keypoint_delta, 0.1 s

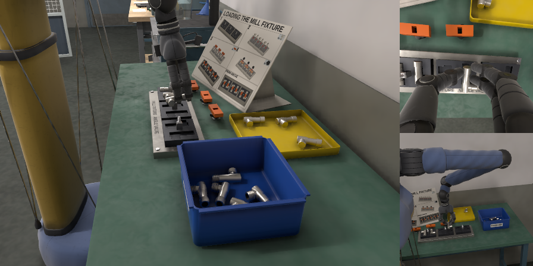R -50 358 907, 17 98 -2, 17 -5 -98, 13, tips 0 -17 176, 15 19 177, -15 19 178. Base. Camera 456, 0 47 88, 100 0 0

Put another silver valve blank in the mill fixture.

R500504500503499486499500512t500521490i500482493m500482493 B500500500
